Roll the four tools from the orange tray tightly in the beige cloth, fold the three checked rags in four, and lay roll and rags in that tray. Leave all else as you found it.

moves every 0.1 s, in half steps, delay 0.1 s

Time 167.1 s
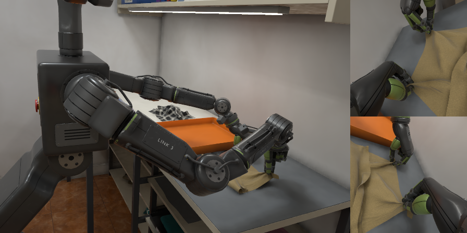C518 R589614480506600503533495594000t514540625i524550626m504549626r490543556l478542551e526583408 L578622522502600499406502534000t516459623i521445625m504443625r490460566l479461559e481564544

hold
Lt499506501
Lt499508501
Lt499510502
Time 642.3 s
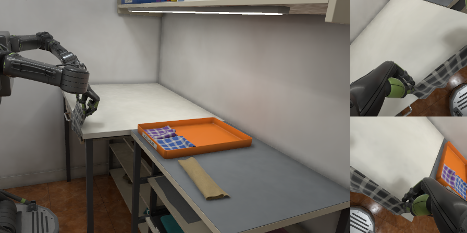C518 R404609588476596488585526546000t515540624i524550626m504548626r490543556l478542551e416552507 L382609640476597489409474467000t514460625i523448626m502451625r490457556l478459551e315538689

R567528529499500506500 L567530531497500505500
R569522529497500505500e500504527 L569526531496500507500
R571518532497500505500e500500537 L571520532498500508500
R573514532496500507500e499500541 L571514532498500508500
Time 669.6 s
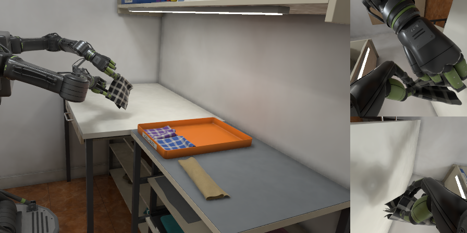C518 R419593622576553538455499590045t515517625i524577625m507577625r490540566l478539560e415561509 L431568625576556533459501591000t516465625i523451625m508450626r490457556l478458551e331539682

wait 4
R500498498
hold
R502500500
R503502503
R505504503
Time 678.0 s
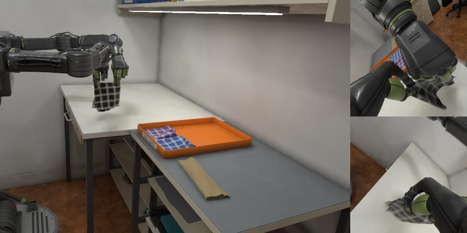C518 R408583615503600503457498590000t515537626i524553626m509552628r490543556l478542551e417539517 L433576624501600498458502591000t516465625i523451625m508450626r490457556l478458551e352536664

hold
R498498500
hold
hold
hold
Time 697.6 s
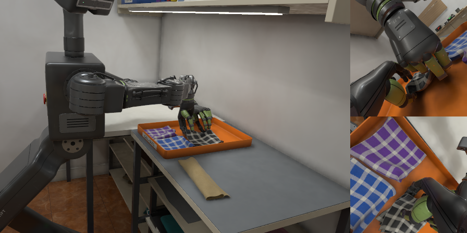C518 R523616568537579451466561571035t515522624i524572626m506572625r490540566l479540558e500556503 L545615582539576448468564570035t515478624i524428626m506428625r490460566l478460558e453581602

R493492503506500501500 L493490505505500503500
R490490506507500504500 L490488506507500504500l500500501
R492488509509500504500 L490486508509500504500
R492486510511500504500 L489486512511500504500
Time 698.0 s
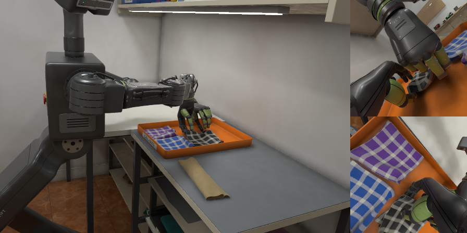C518 R522615570535582455464556575034t515522624i524571626m506572625r490540566l478540559e502556501 L544614584537580452467559573034t515478624i524429626m506429625r490460566l478460559e451579605

R489482512513500507500 L489482514513500505500
R487476512515500507500 L489474512515500507500
R490472510517500508500 L492468510517500508500
R495466503519500508500 L495466503519500508500
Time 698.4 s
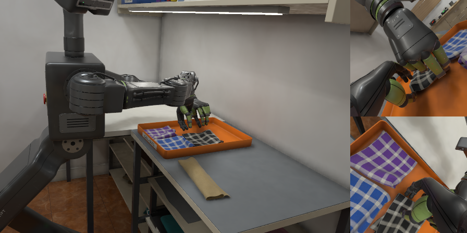C518 R520611573531588463462547580034t515522624i524571626m506572625r490540566l478540559e505555498 L542610587533586460464550579034t515478624i524429626m506429625r490460566l478460559e449574609

R503462495519500508500e528486465 L503462497519500508500
R509458488519500508500e531476460 L509458488519500508500
R510462484515500507500e526474463 L512460484515500505500
R509472486511500504500e520480474 L509470486511500504500
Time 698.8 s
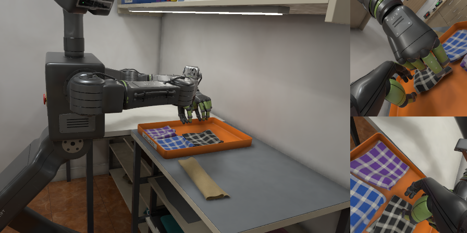C518 R521603573526593475460534585034t515522624i524571626m506572625r490540566l478540559e511551490 L543602587528592473462537585034t515478624i524429626m506429625r490460566l478460559e450567610

R504484491507500504500e512490484 L504482491507500504500
R501490496
hold
hold
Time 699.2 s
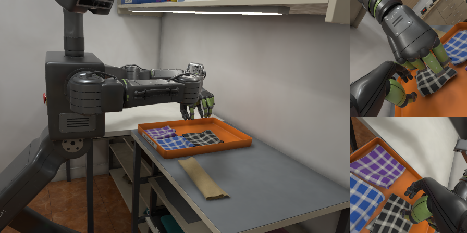C518 R522600572524595479459529587034t515522624i524571626m506572625r490540566l478540559e513549487 L544599586526594476461532586034t515478624i524429626m506429625r490460566l478460559e451565610

hold
R502498490502504498500t500492500i500508500m500508500 L501496494t500495500i500506500m500505500
R504498482507508497500 L504496491
R510496473513516497500m500506500 L509496486498500498500i500506500m500505500
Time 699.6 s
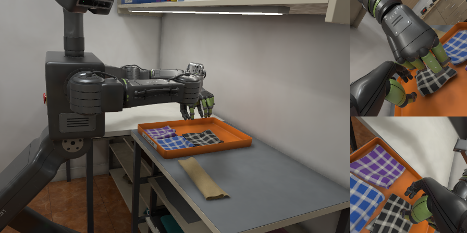C518 R522600571524595480460529587037t515521624i524573626m506573625r490540566l478540559e513549486 L544599586526594476461533586032t515477624i524430626m506430625r490460566l478460559e452565609

R513494466518522494500 L512498482497500497500t500496500i500506500m500505500
R515492460522528493500 L515498479494500499500t500496500i500506500m500505500
R515492458524530493500 L515496477494500499500t500496500i500506500m500505500
R516492456524528493500e524500427 L515496479495500497500t500496500i500506500m500505500
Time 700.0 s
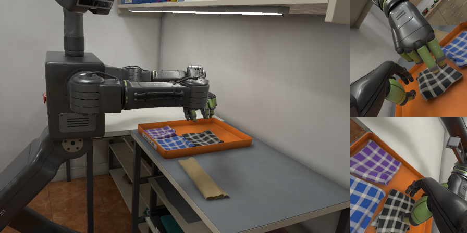C518 R525599565525596487475519595050t515515624i524579626m506579625r490540566l478540559e520550473 L547599583527593474461535585019t515471624i524438626m506437625r490460566l478460559e454565607

R516494456522528493500e519500430 L515498479495500497500t500496500i500506500m500505500
R515492458522530493500e514502434 L515498479495500497500t500496500i500506500m500505500
R515494458524530493500 L517498479497500497500t500495500i500506500m500505500
R516494463524528493500 L517498477497500497500t500495500m500505500
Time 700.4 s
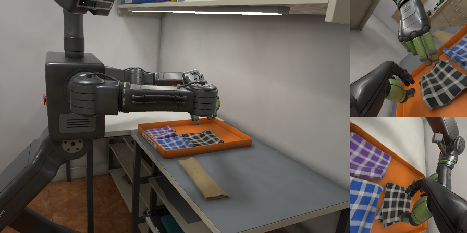C518 R529598557529596498498503600050t515514624i524579626m506579625r490540566l478540559e524550458 L551599578529591470462540584008t515467624i524445626m506443625r490460566l478460559e457567604

R515498468522530494500 L515498477497500497500t500495500m500505500
R515500477524530495500 L512500474495500497500t500495500m500504500e513500486
R516504485524530495500 L510502473t499495500
R515506489524528495500 L510502473496500499500t500499499i499501499m500501499
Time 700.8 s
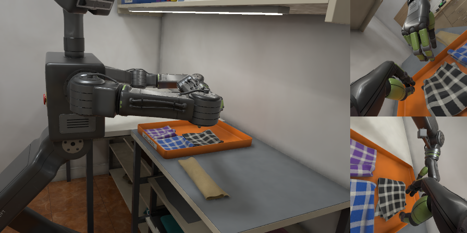C518 R533598551533594507520485597050t515514624i524579626m506579625r490540566l478540559e525554447 L554599573530589467463543582000t516461624i524449626m506449626r490460566l478460559e460567601

R514506491524528495500 L510504472494500499500t500495498i499503498m500503498r500500499
R514504491524530495500 L512504472495498497500t501492497i499505498m500504498r500500497l501500498
R514504491524530493500 L510504472497500497500t500496499i500502499m500502499
R514506493524528493500 L510502473497500497500r500500497l501500497
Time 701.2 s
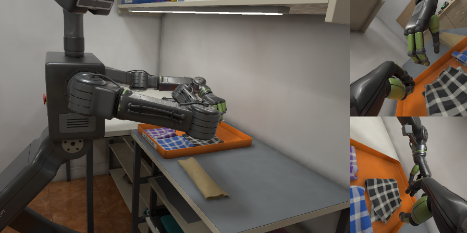C518 R537599549540590517542466584050t515514624i524579626m506579625r490540566l478540559e523565444 L558601567532588464463547580000t515459624i524450625m506450625r490460564l478460558e463569598

R514506493524528495500 L510502473497500497500t500497499r500500497
R512506492524528495500 L510502473497500497500r500499498l500499498
R512508492522528494500e490536508 L510504473496500499500r500499498
R512514492520524494500 L508512473496500499500
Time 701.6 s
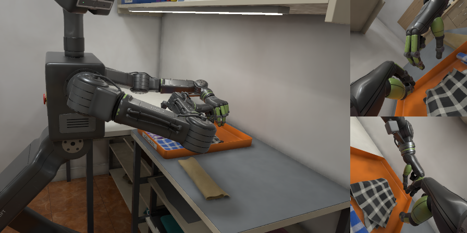C518 R541600548546586522555453569050t515514624i524579626m506579625r490540566l478540559e521573444 L560602562533586462464549579000t515459624i524450625m506450625r490460562l479460556e464570595

R511522494515520495500 L507522475
R507532495509512498500 L505532478498500498500
R505536495504506499500 L504538482
R503530497 L501534486
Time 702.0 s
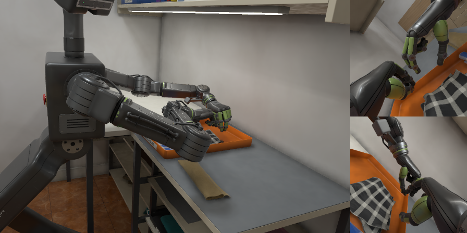C518 R544606547551582525563444554050t515514624i524579626m506579625r490540566l478540559e518581445 L562608557534585460465551578000t515459624i524450625m506450625r490459561l478459555e467575590

R503520497 L498520489
R500508498 L497508495
hold
hold
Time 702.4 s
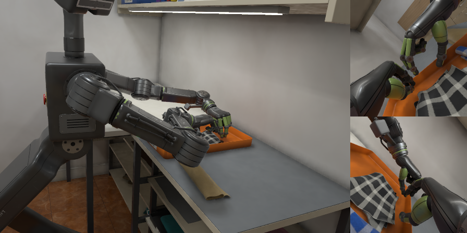C518 R544610546552582525564444553050t515514624i524579626m506579625r490540566l478540559e518583445 L563612555534585460465551578000t515459624i524450625m506450625r490459561l478459555e467576589

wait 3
R500498502 L498498502
hold
hold
R498496500
hold
R498498500
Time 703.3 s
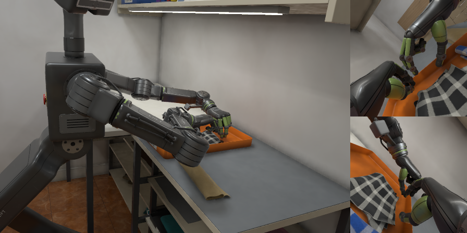C518 R544610547552582525564444553050t515514624i524579626m506579625r490540566l478540559e518583445 L563612555534585460465551578000t515459624i524450625m506450625r490459561l478459555e467576589

R498502500500502498500 L496500499
R500504502498506498500 L496504499
R500510502495510497500 L496510501
R502512502495512497500e498502526 L496514501
